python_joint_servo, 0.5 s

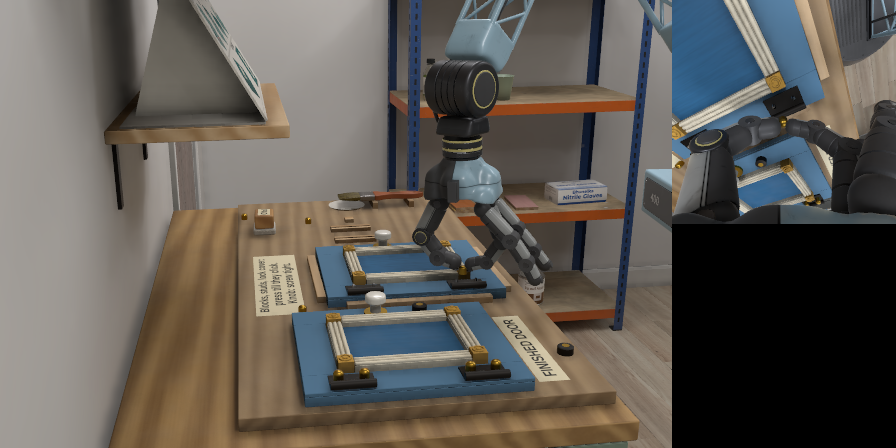R joints 25 29 46 126 -31 39 -114, 541 129 71, -4 3 -100, -92 39 5, 5, tips 0 -16 158, 30 118 163, 0 12 160, -30 113 165. Torso joints 529. Base. Camera 743 1292 507, 0 -95 -30, -100 1 -1
arm.servo_j([0.433, 0.513, 0.805, 2.201, -0.538, 0.675, -1.991])
arm.gripper.move(0.005)
arm.move_thumb(0.000, -0.016, 0.158)
arm.move_index(0.030, 0.118, 0.163)
arm.move_middle(0.000, 0.012, 0.160)
arm.move_ring(-0.030, 0.113, 0.165)
torso.move(0.529)
base.move(0.000, 0.000, 0.000)

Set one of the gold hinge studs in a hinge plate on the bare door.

arm.servo_j([0.458, 0.534, 0.806, 2.197, -0.586, 0.679, -2.086])
arm.gripper.move(0.001)
arm.move_thumb(0.000, -0.014, 0.157)
arm.move_middle(0.000, 0.009, 0.159)
arm.move_ring(-0.030, 0.114, 0.165)
